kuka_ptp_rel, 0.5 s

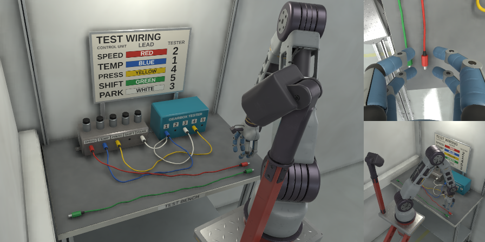R joints 33 30 131 9 20 -30, 551 -209 87, 2 5 -100, 98 -20 0, 27, tips 18 -22 146, 18 22 147, -18 21 146, -18 -21 147. Torso joints 535. Base. Camera -124 626 905, 67 -49 -56, -53 -84 10

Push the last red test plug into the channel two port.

PTP_REL {A1 0.45, A2 0.70, A3 -0.09, A4 0.15, A5 -0.57, A6 -0.61}
